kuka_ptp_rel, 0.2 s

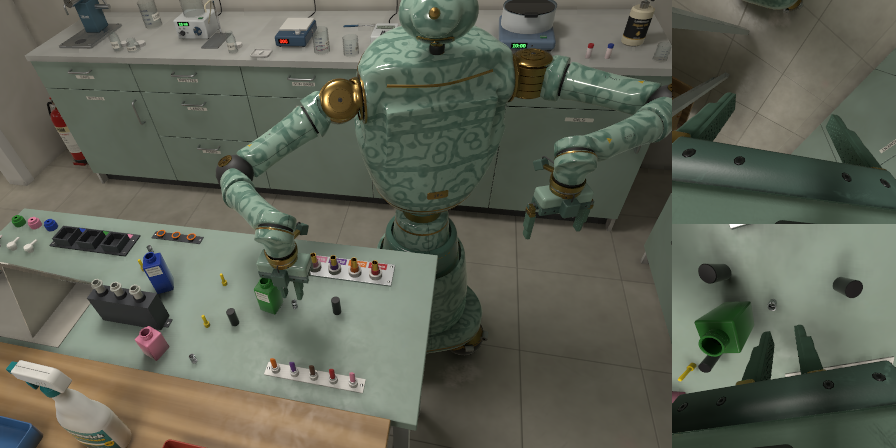R joints 42 67 -31 105 118 -126 91, 430 -422 90, -1 0 -100, 35 94 0, 26. L joints 97 51 -91 124 123 -108 108, 399 198 133, 0 0 -100, 0 100 0, 110. Torso joints 323. Base. Camera 1125 -323 952, -72 2 -69, 12 99 -9

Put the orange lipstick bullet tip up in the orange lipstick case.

R: PTP_REL {A1 7.27, A2 -6.59, A3 -1.96, A4 -12.12, A5 -1.99, A6 -4.42, A7 -4.47}
